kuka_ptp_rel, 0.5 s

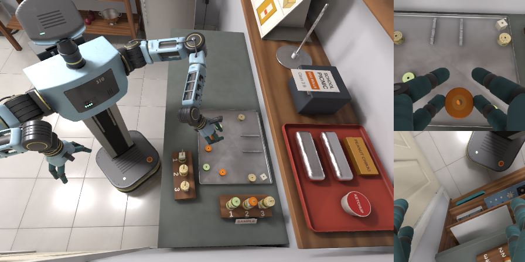R joints 143 70 -116 138 -61 94 133, 302 -219 273, 0 0 -100, -39 92 0, 112, tips 19 -66 131, 19 66 131, -19 66 131, -19 -66 131. L joints 115 48 -121 107 -117 86 19, 553 317 204, 42 50 -76, 77 -64 0, 24, tips 19 21 130, 19 -19 130, -19 -24 131, -19 24 131. Torso joints 736. Base. Camera 765 -105 1027, -31 38 -87, 68 73 8

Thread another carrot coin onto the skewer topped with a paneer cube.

L: PTP_REL {A1 0.99, A2 -6.78, A3 3.91, A4 15.11, A5 0.65, A6 1.16, A7 4.81}
L: GRIP(23.2)
